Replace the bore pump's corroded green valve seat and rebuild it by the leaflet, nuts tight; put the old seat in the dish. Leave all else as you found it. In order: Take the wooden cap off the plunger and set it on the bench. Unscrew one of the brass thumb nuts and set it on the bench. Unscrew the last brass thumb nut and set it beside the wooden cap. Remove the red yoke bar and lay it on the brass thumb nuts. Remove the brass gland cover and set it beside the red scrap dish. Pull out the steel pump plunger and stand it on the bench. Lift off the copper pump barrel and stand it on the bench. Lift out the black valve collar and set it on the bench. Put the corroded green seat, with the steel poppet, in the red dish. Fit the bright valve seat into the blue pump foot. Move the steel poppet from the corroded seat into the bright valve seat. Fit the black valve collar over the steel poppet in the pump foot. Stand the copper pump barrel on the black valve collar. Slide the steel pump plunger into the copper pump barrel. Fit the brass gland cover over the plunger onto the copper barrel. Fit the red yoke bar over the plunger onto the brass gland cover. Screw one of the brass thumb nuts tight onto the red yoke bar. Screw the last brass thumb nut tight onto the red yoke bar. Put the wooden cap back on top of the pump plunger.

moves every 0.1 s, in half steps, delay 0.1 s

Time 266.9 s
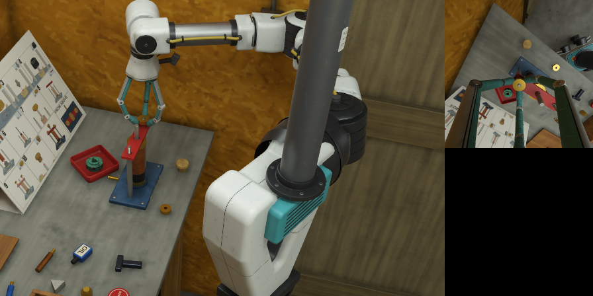C541 R471770579500600500460500408023t500483698i516509698m485509699e562693566

R501502496500640500500
R498502498500640500500
R498504498500640500500
R498504498500640500500
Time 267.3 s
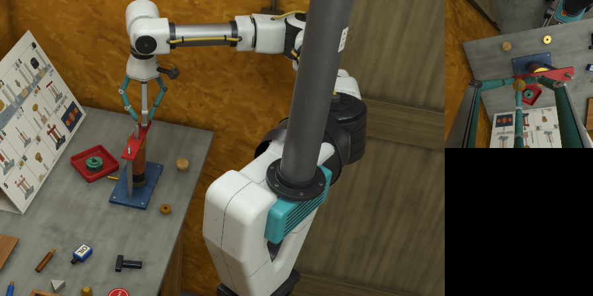C541 R471770579500600500407500464023t500483698i516509698m485509698e562694566

R498504498500640500500e502508498
R498504498500640500500
R498502498500640500500
R498502498500640500500
